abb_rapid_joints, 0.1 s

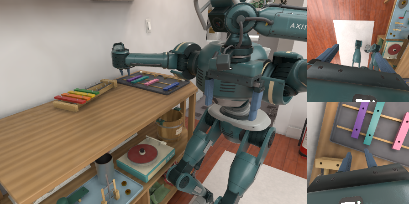R joints 94 36 86 87 80 68 17, 73 -746 96, -32 -27 -91, -66 75 0, 39. L joints 135 50 -105 112 124 -98 61, 364 202 250, 0 0 -100, 0 -100 0, 110. Torso joints 259. Base. Camera 802 433 476, -58 -71 -41, -76 65 -4
T_ROB_R: MoveAbsJ [94.3,36.2,85.8,87.1,79.6,68.3,16.7], vmax, fine, tool0;
T_ROB_R: g_MoveTo 38.7;
T_ROB_L: MoveAbsJ [135.2,49.5,-105.1,111.8,124.0,-98.2,60.8], vmax, fine, tool0;
T_ROB_L: g_MoveTo 110.0;
Set_torso [259.5];
Set_base [0.0,0.0,0.0];

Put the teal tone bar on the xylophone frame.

T_ROB_R: MoveAbsJ [93.5,41.4,85.5,84.5,78.0,69.8,23.6], vmax, fine, tool0;
Set_base [0.1,0.0,0.0];
